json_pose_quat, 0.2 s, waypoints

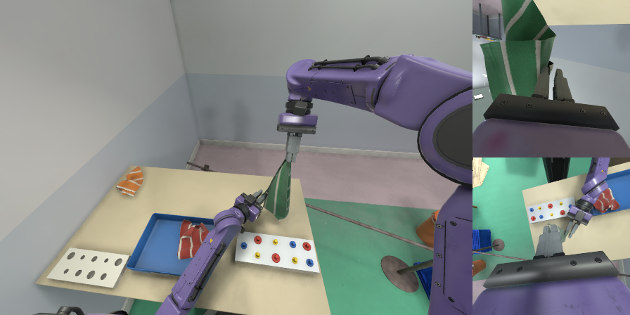R 473 -137 1215, -49 4 -87, 9 100 0, 2. L 498 -83 970, 74 -62 -27, 64 77 0, 14. Base. Head 3 44. Camera 132 4 1536, 72 4 -70, 5 -100 0
{"right": {"position": [0.473, -0.137, 1.215], "rotation": [0.257, -0.042, -0.966, -0.009], "gripper": 0.002}, "left": {"position": [0.498, -0.083, 0.970], "rotation": [0.567, 0.272, 0.750, -0.206], "gripper": 0.014}, "base": [0.000, 0.000, 0.000], "head": [0.053, 0.769]}

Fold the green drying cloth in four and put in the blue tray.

{"right": {"rotation": [0.257, -0.043, -0.966, -0.010], "gripper": 0.000}, "left": {"position": [0.499, -0.084, 0.970]}}
